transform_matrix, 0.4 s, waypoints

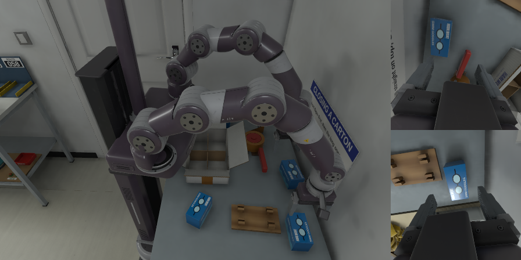R 549 -189 154, -1 0 -100, 99 13 -1, 86. L 501 60 188, 0 0 -100, -97 -26 0, 86. Base. Camera 297 -644 868, -17 73 -66, 98 19 -4
right matrix: -0.130 0.992 -0.006 0.549 0.992 0.130 -0.003 -0.189 -0.002 -0.006 -1.000 0.154; gripper: 0.086
left matrix: 0.256 -0.967 -0.002 0.501 -0.967 -0.256 -0.003 0.060 0.002 0.003 -1.000 0.188; gripper: 0.086
base: 0.000 0.000 0.000

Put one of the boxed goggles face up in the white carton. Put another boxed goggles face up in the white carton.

right matrix: -0.130 0.992 -0.008 0.553 0.992 0.129 -0.003 -0.198 -0.002 -0.008 -1.000 0.117
left matrix: 0.270 -0.963 -0.002 0.553 -0.963 -0.270 -0.008 0.071 0.007 0.004 -1.000 0.118; gripper: 0.072
